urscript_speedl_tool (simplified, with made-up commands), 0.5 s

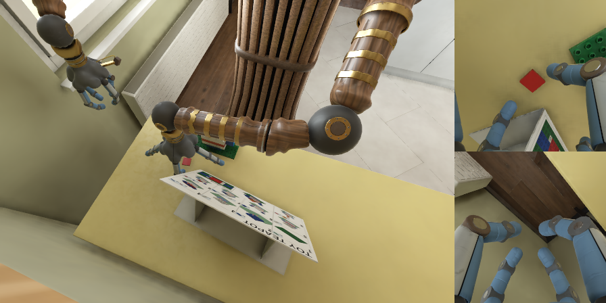R -483 665 576, 0 100 0, -35 0 -94, 44, tips 0 -32 178, 32 0 179, 0 32 179, -32 0 179. L -167 760 353, 0 100 0, 14 0 99, 72, tips 0 46 179, 144 0 159, 0 -46 179, -143 0 160. Base. Camera 1493, 0 89 46, 100 0 0

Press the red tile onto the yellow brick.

right: speedl(in_tool([0.000, 0.000, 0.000, 0.00, 0.00, 0.00]), a=5)
right: rq_move(198)
right: set_thumb([0.000, 0.000, 0.000])
right: set_index([0.000, 0.000, 0.000])
right: set_middle([0.000, 0.000, 0.000])
right: set_ring([0.000, 0.000, 0.000])
left: speedl(in_tool([0.000, 0.010, 0.000, 0.00, 0.00, 0.00]), a=5)
left: rq_move(170)
left: set_thumb([0.000, -0.011, -0.014])
left: set_index([0.000, 0.000, 0.000])
left: set_middle([0.000, 0.011, -0.015])
left: set_ring([0.000, 0.000, 0.000])
set_base([0.000, 0.000, 0.000])
